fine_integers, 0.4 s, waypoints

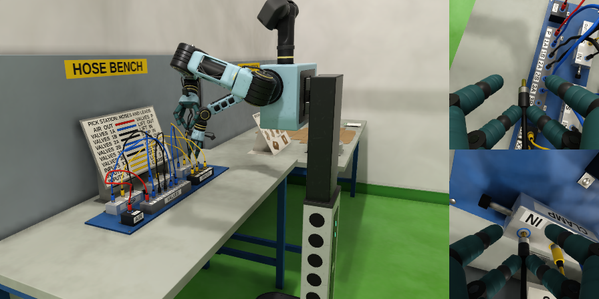R 597 -203 93, 25 15 -96, -50 86 0, 40, tips 19 -28 131, 19 28 131, -19 9 131, -19 -10 132. L 440 92 313, -13 48 -87, 97 26 0, 40, tips 19 28 131, 19 -28 131, -19 -9 131, -19 10 131. Base. Camera -325 1317 574, 42 -87 -25, -90 -43 -2
59698,-20290,9269,-7432,27557,1152,4033,1858,-2843,13111,1857,2810,13114,-1857,873,13146,-1857,-1006,13154,43994,9215,31285,-16384,-21364,-4382,3996,1857,2803,13089,1857,-2812,13103,-1857,-941,13119,-1857,978,13141,0,0,0

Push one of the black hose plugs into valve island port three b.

59401,-20451,8040,-7477,27570,1109,4027,1858,-2847,13108,1857,2816,13108,-1857,-143,12650,-1857,147,12653,44065,9189,31239,-16383,-21358,-4379,3937,1856,2861,13072,1857,-2833,13106,-1857,709,12330,-1857,-688,12342,-48,55,-1
